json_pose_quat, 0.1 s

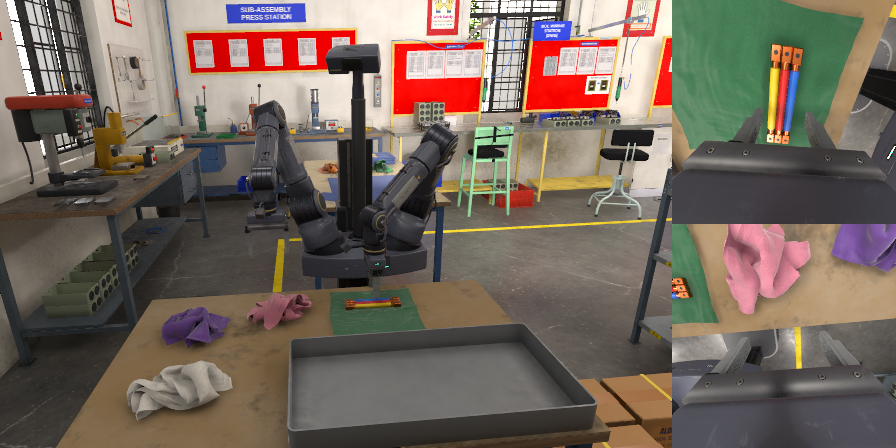R 323 -330 170, 0 0 -100, 0 -100 0, 99. L 402 -13 56, 0 0 -100, -100 -1 0, 60. Base. Camera 1583 -213 665, -95 7 -32, 8 100 -3
{"right": {"position": [0.323, -0.330, 0.170], "rotation": [0.001, 1.000, -0.001, -0.002], "gripper": 0.099}, "left": {"position": [0.402, -0.013, 0.056], "rotation": [0.000, -0.711, 0.703, 0.002], "gripper": 0.060}, "base": [0.000, 0.000, 0.000]}

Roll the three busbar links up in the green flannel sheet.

{"right": {"position": [0.322, -0.311, 0.162], "rotation": [0.000, 1.000, 0.000, -0.002], "gripper": 0.094}, "left": {"position": [0.398, -0.009, 0.056], "rotation": [0.000, -0.729, 0.685, 0.002], "gripper": 0.056}}
